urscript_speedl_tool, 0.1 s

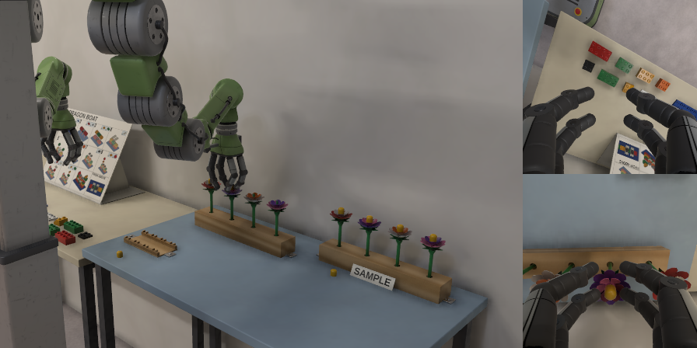R -90 519 1613, 0 100 0, -74 0 67, 24, tips 18 -20 147, 18 19 147, -18 20 147, -18 -20 147. L -584 477 1718, 0 100 0, -96 0 28, 36, tips 18 26 147, 18 -26 147, -18 -25 147, -18 26 147. Base. Camera 1453, 0 29 96, 100 -1 0

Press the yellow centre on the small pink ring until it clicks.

speedl(in_tool([0.000, 0.000, 0.000, 0.00, 0.00, 0.00]), a=5) # right
rq_move(204) # right
set_thumb([0.000, 0.000, 0.000]) # right
set_index([0.000, 0.000, 0.000]) # right
set_middle([0.000, 0.000, 0.000]) # right
set_ring([0.000, 0.000, 0.000]) # right
speedl(in_tool([0.000, 0.000, 0.000, 0.00, 0.00, 0.00]), a=5) # left
rq_move(181) # left
set_thumb([0.000, 0.000, 0.000]) # left
set_index([0.000, 0.000, 0.000]) # left
set_middle([0.000, 0.000, 0.000]) # left
set_ring([0.000, 0.000, 0.000]) # left
set_base([0.000, 0.000, 0.00])
